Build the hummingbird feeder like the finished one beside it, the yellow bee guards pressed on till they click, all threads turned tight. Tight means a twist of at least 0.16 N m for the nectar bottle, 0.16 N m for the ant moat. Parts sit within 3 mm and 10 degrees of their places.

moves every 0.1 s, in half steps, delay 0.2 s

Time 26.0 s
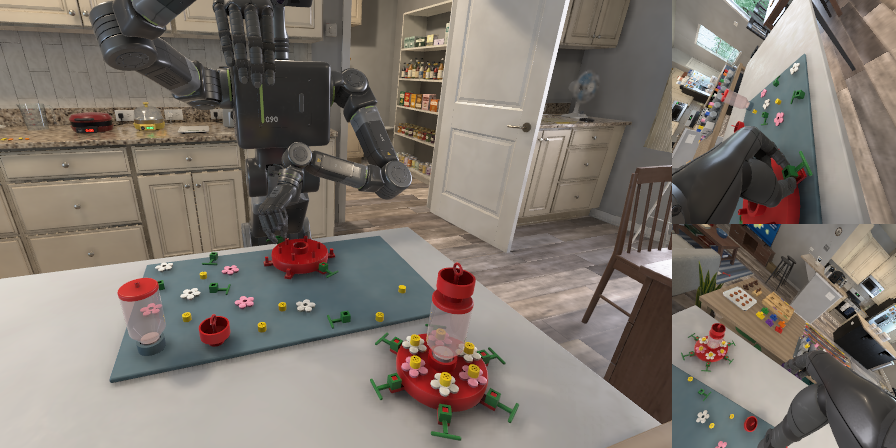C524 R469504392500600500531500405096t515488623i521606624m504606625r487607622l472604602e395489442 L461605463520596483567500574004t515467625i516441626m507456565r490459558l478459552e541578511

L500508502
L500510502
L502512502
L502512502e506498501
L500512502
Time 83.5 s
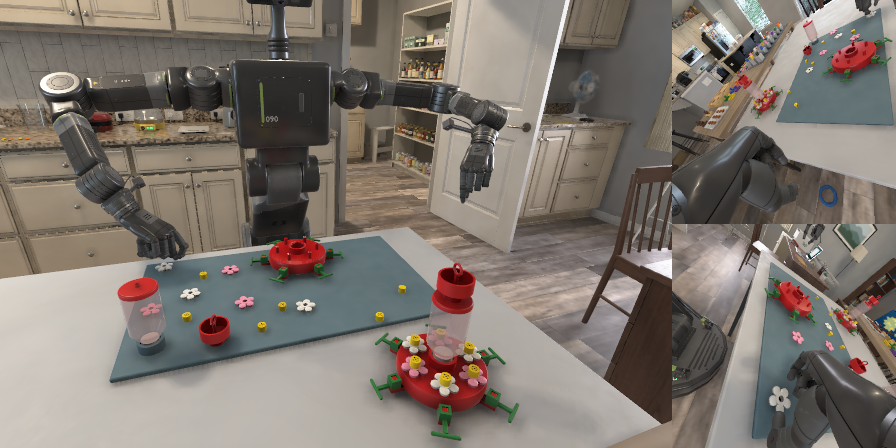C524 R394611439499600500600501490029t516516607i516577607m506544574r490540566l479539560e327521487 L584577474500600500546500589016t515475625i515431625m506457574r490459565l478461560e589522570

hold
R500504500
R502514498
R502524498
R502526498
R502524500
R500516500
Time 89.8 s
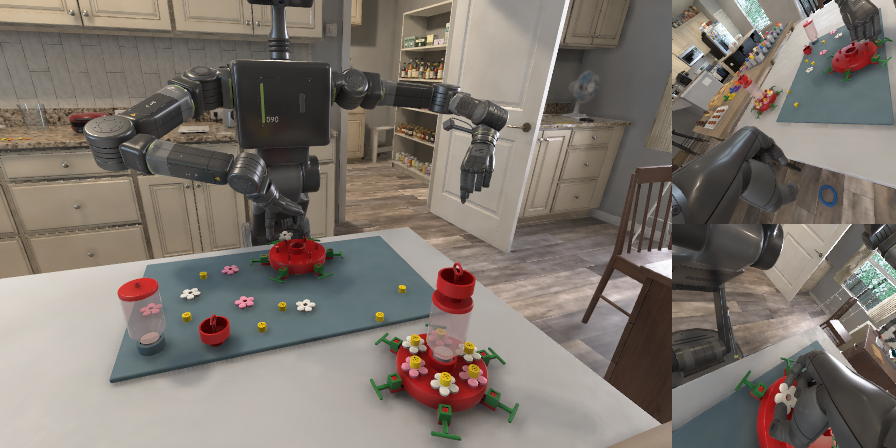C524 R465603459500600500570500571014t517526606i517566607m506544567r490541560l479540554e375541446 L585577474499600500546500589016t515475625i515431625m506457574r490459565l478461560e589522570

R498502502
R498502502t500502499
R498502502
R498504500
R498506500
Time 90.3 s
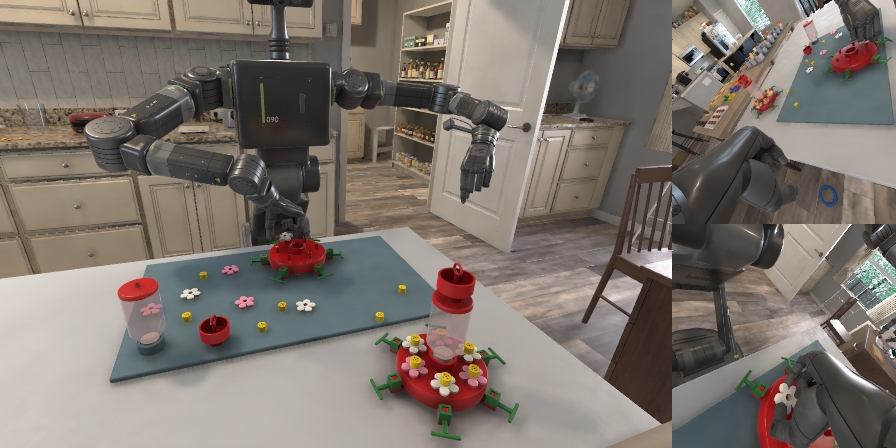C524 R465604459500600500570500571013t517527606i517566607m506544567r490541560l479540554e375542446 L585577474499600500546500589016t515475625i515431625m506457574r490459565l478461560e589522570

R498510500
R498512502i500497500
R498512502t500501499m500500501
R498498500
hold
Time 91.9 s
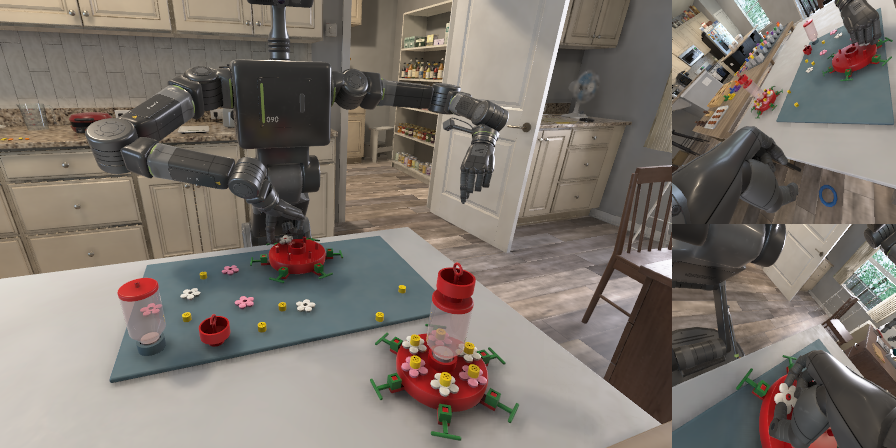C524 R465606459500600500570500571013t517527606i517566608m506544568r490541560l479540554e376543447 L585577474499600500546500589016t515475625i515431625m506457574r490459565l478461560e589522570

R498510500
R498498500
hold
hold
hold
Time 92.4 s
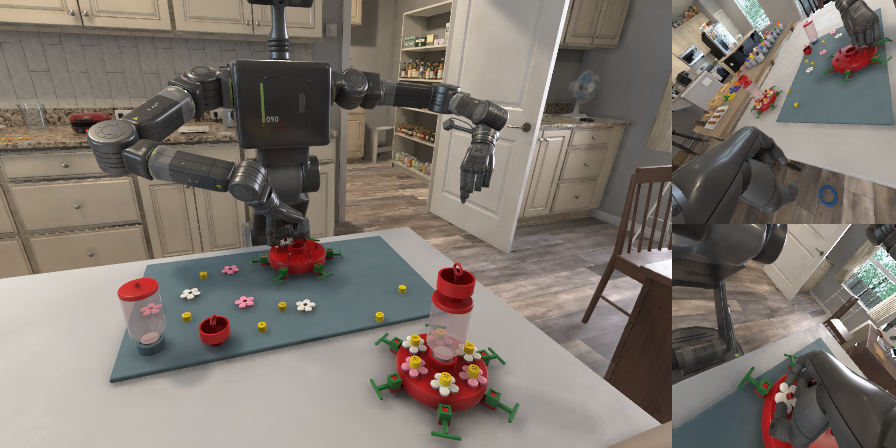C524 R465607459500600500570500571013t517527606i517566608m506544568r490541560l479540554e376544447 L585577474499600500546501589016t515475625i515431625m506457574r490459565l478461560e589522570

hold
hold
Rt499501499l500500501
Rt499500500i500499500l500500501
Rt500499500i500501500l500500499
Rl500500499
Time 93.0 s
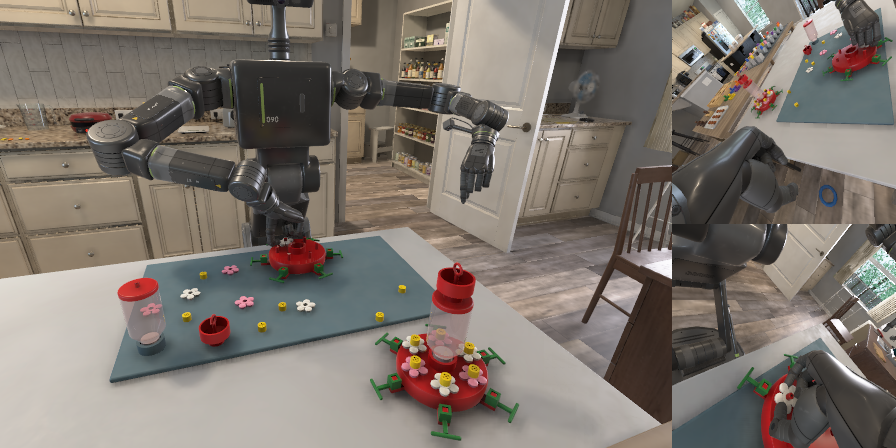C524 R465607459500600500570500571014t517527606i517566608m506544568r490541560l478540555e376544447 L585577474499600500546500589016t515475625i515431625m506457574r490459565l478461560e589522570

Rt500498500i500502500
Rt500497500i500503500
Rt499496500i499505500m500500501r500500501l500500501
Rm500500503r500500502l501499502
R498498502t500499500i500502499m500500504r500500503l501499504
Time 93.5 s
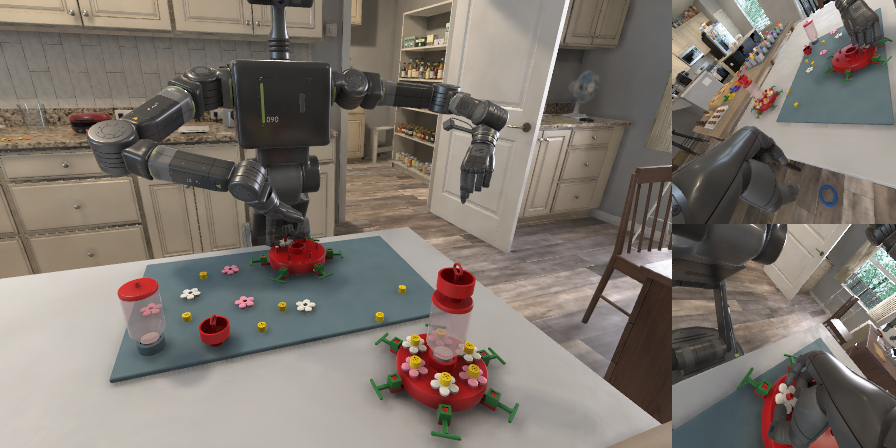C524 R465607459500600500570500571019t517523606i517570608m506544568r490541560l478540554e376544447 L585577474499600500546500589016t515475625i515431625m506457574r490459565l478461560e589522570

R498480502m500500504r500500503l501499504
R496460500m500500503l500500502
R482452482500512500500m500500502r500500502l500500502
R462462461500528500500
R437478436500546500500r500500502
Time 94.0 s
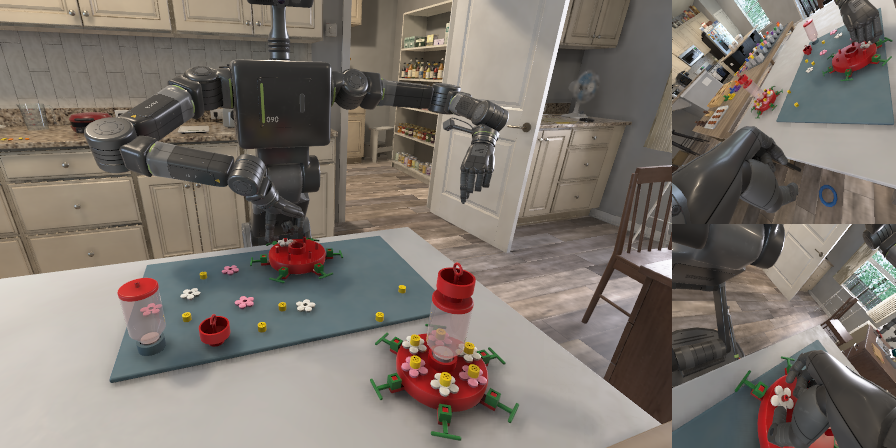C524 R464602458500600500572500570021t517522606i517572607m506544574r490541564l479539559e374541447 L585577474499600500546501589016t515475625i515431625m506457574r490459565l478461560e589522570

R423492420500558498500r500499501
R414502411500566500500e412474546
R415508409500566500500e422474545
R414508411500564500500e434476544
R415510409500566500500e442480543
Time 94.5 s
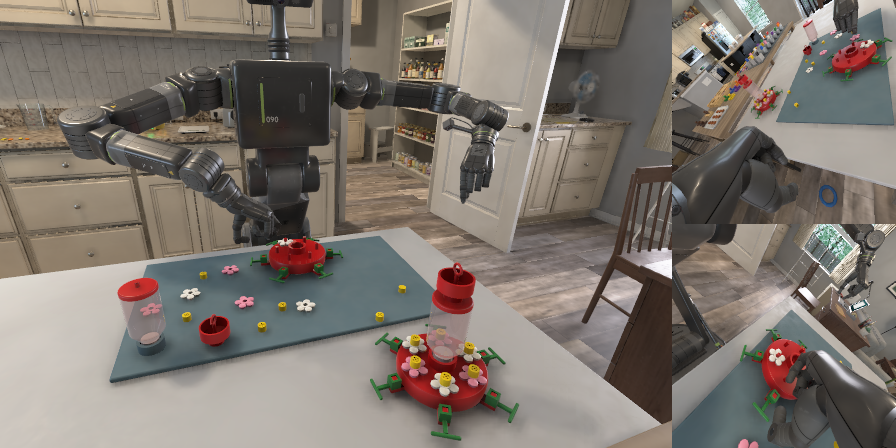C524 R447600439500600500596500529021t517522606i517572607m506544574r490540566l479539560e354535456 L584577474499600500546501589016t515475625i515431625m506457574r490459565l478461560e589522570

R415508409498566500500
R415510409498566500500
R415510409500566500500
R416510411500566500500
R417510409498564500500
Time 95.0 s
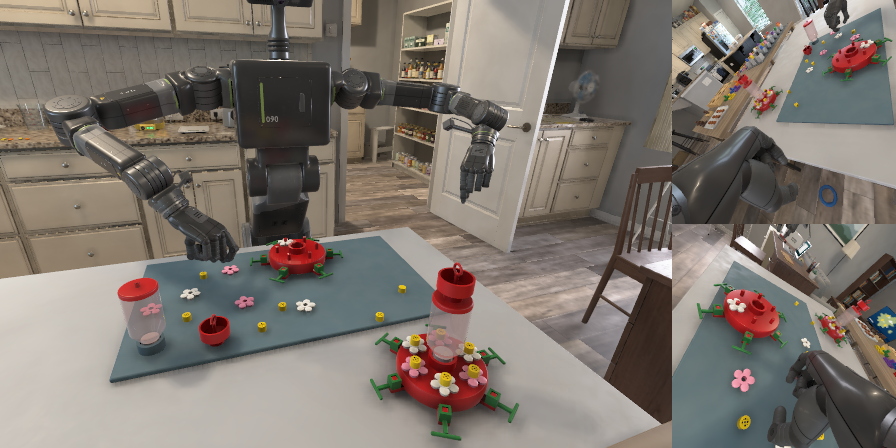C524 R426602417500600500597500475021t517522606i517572607m506544574r490540566l479539560e343531465 L584577474499600500546500589016t515475625i515431625m506457574r490459565l478461560e589522570

R416512411498564502500
R425514420500558502500
R437518436500550500500
R457524454498532500500
R475530473498516500500e507504493
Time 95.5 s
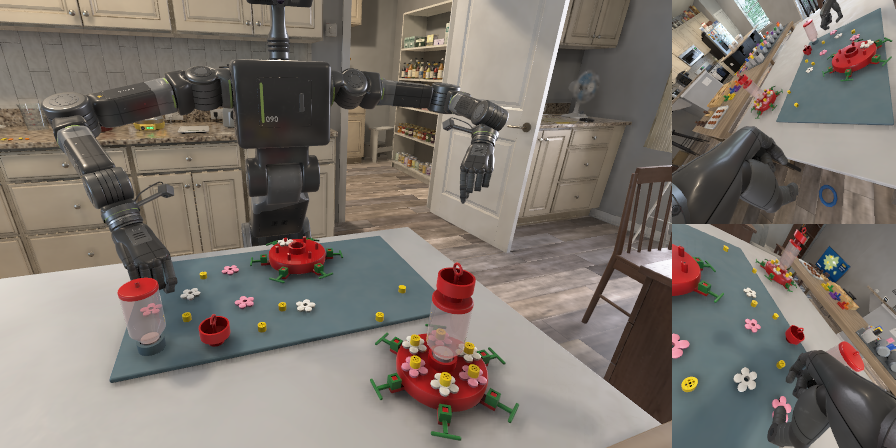C524 R408606397500600500572500431021t517522606i517572607m506544574r490540566l479539560e341531467 L584577474500600500546500589016t515475625i515431625m506457574r490459565l478461560e589522570

R491524489
R497512496
hold
hold
hold
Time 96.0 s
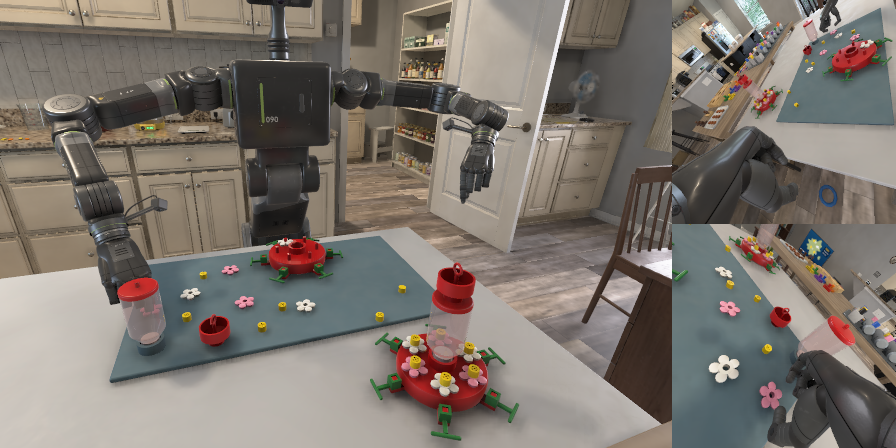C524 R404610394500600500567499426021t517522606i517572607m506544574r490540566l479539560e342532466 L584577474500600500546500589016t515475625i515431625m506457574r490459565l478461560e589522570

hold
hold
R502500502
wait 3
R502508500t499495500i499504500
R502518502500498500500i499505500
R502526502
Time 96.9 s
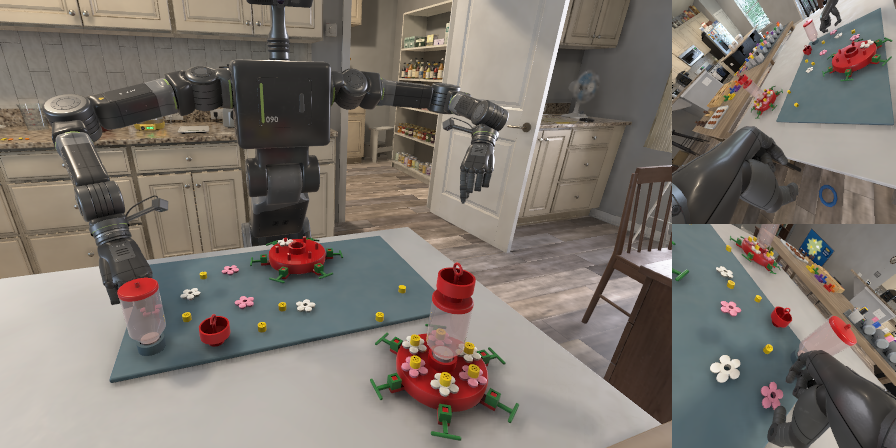C524 R405611394500600500567499426021t517522606i517573607m506544574r490540566l479539560e342532466 L584577474500600500546500589016t515475625i515431625m506457574r490459565l478461560e589522570

R500526502500498500500
R500520500t500499500
R500514500
hold
R500502500t500499500
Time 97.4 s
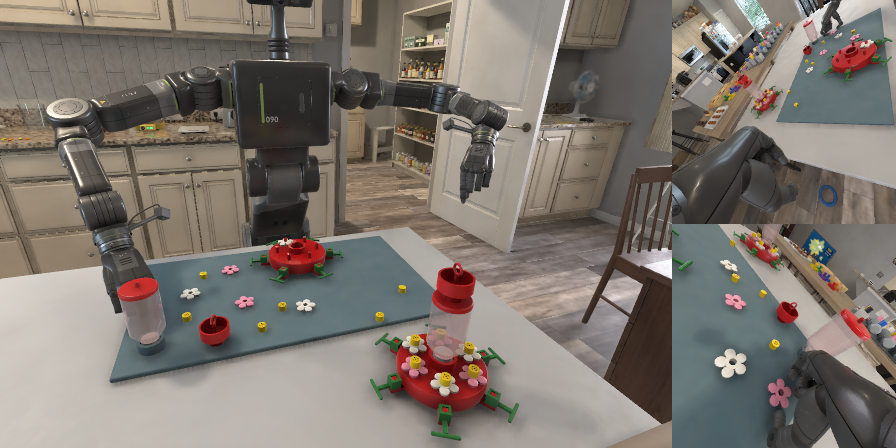C524 R405616394500600500568500427028t516517606i516577607m506544574r490540566l479539560e344534465 L584577474500600500546500589016t515475625i515431625m506457574r490459565l478461560e589522570

hold
hold
Rt501505500i501495501
hold
hold
Rt500503500i500495500
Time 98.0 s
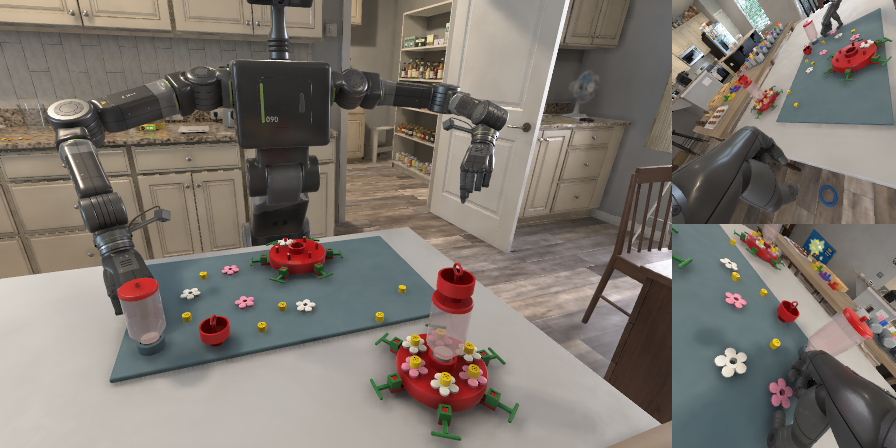C524 R405617394500600499568499427024t517520607i517574608m506544574r490540566l479539560e344534465 L584577474499600500546500589016t515475625i515431625m506457574r490459565l478461560e589522570

Ri500495500
Ri500495500
Rt500501500i500495500
Rt501503500i501495500
Rt501503500i501495500
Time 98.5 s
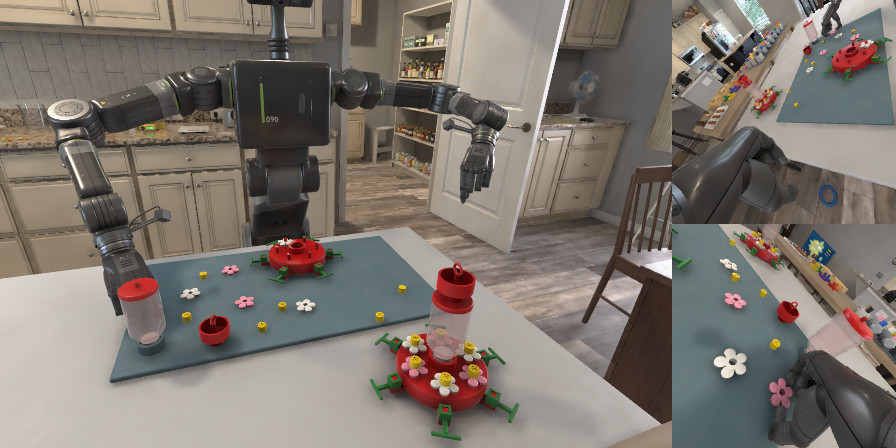C524 R405617394500600499568499427018t517523607i517568607m506544574r490540566l479539560e344534465 L584577474499600500546500589016t515475625i515431625m506457574r490459565l478461560e589522570

Ri500498500
Rt500501499
Rt500503499i500497499m500500497r500500497l500500497
R500494504l501500497
R503478506500502502500t500504499i501495499m500500497r500500497
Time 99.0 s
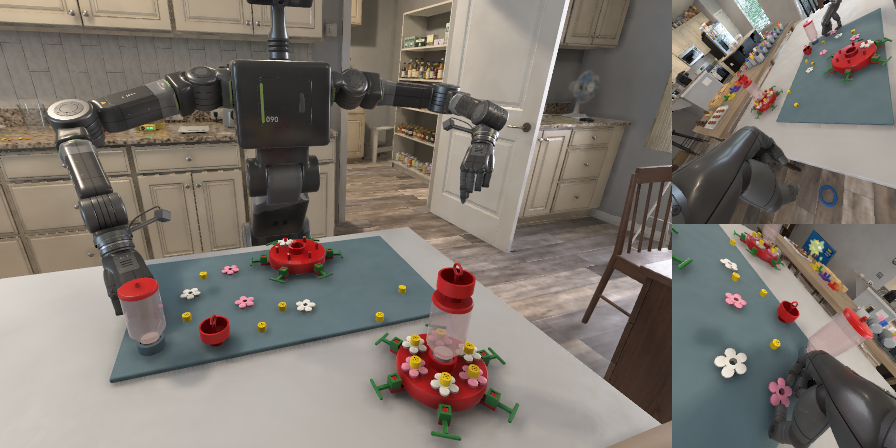C524 R405617394500600500568499427015t517525606i517566607m506544573r490540565l479539559e344534465 L584577474499600500546500589016t515475625i515431625m506457574r490459565l478461560e589522570

R520464519500504502500m500500497r500500497l501501498
R544456538500508500500m500500497r500500497l500500498
R565462560500510500500m500500497r500500497l500500498
R579468574500512500500m500500497r500501497l500500498
R587474581500514500500
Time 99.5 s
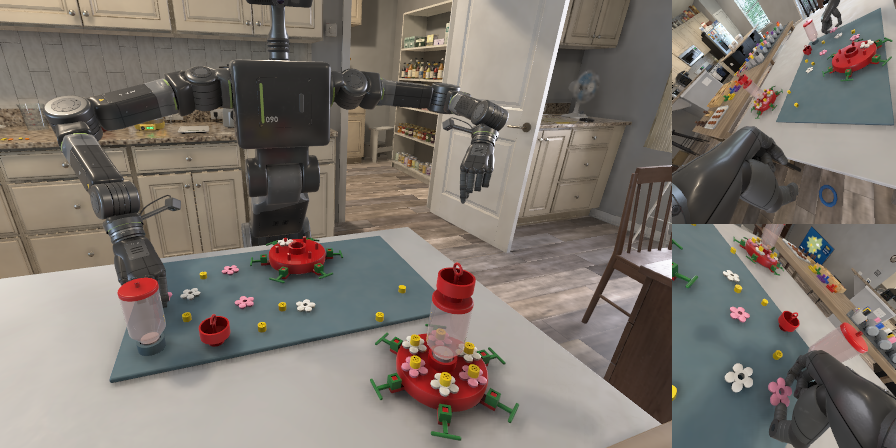C524 R412610401500600500565500424014t517526607i518566608m506544568r491540560l479539555e342532467 L584577474500600500546500589016t515475625i515431625m506457574r490459565l478461560e589522570

R591476582500516498500m500501498l500501498
R591476582500516498500
R592478584502514500500m500501499r499501499l500501499e540530471
R590478584502514500500e551534464
R589478581500514500500e563540461
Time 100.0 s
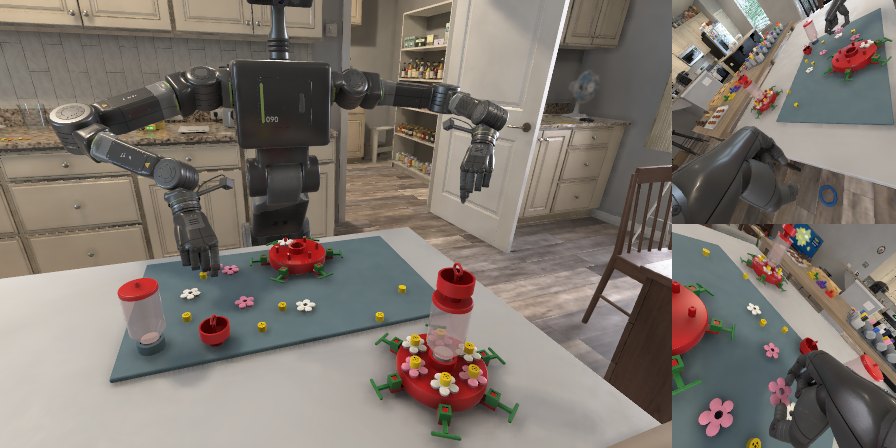C524 R434604421500600500555500417014t517526607i518566608m506545565r490541558l479541552e347538464 L584577474500600500546500589016t515475625i515431625m506457574r490459565l478461560e589522570

R589482581500514500500e575548461
R587484579500514500500e588550460
R576492570502512500500
R559504558500510500500
R540510539
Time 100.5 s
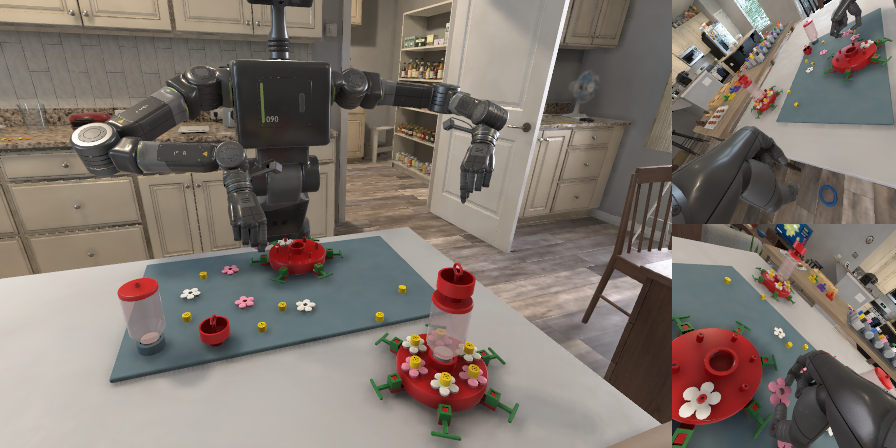C524 R456600440500600500545500411014t517526607i518566608m506545565r490541558l478541552e365549455 L585577474499600500546500589016t515475625i515431625m506457574r490459565l478461560e589522570

R518514520
R501510504
R498506500502500500500
R498502498
hold
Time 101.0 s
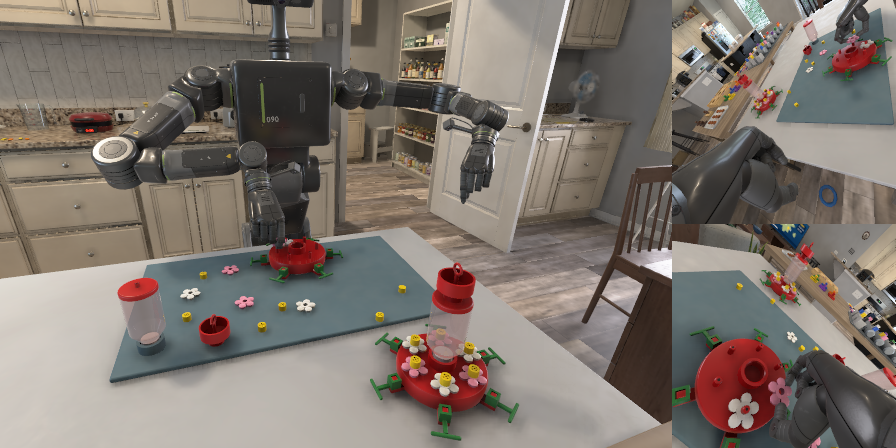C524 R461602445500600500543500410014t517526607i518566608m506545565r490541558l478541552e372554454 L585577474500600500546500589016t515475625i515431625m506457574r490459565l478461560e589522570

R498500500
hold
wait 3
R496498498
hold
hold
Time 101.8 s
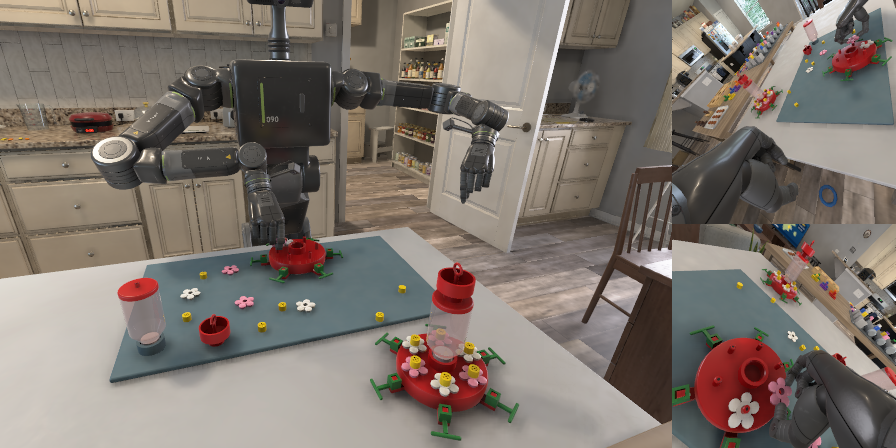C524 R461603445499600500543500410014t517526607i518566608m506545565r490541558l478541552e371554454 L585577474499600500546500589016t515475625i515431625m506457574r490459565l478461560e589522570

hold
R498500500
R496502498
R494502497
R494502497
R496502498
R498502498
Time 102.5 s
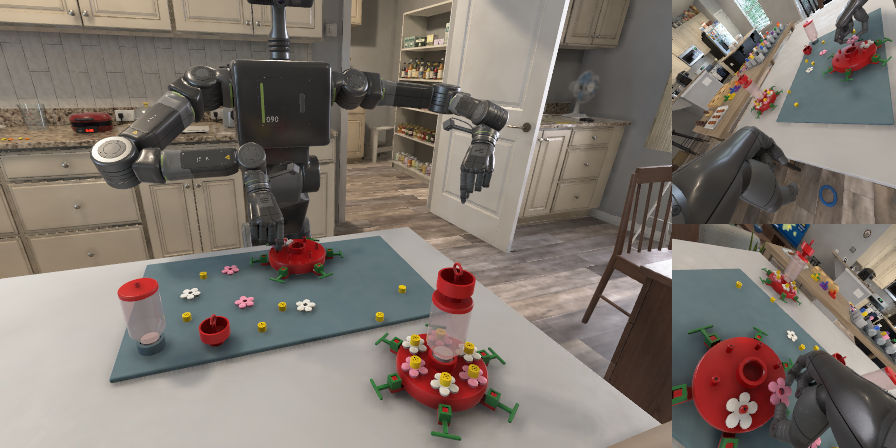C524 R460603444499600500543500410014t517526607i518566608m506545565r490541558l478541552e371554454 L585577474499600500546501589016t515475625i515431625m506457574r490459565l478461560e589522570

R498502500
R500502500
R500502500
R498502500
R498502500
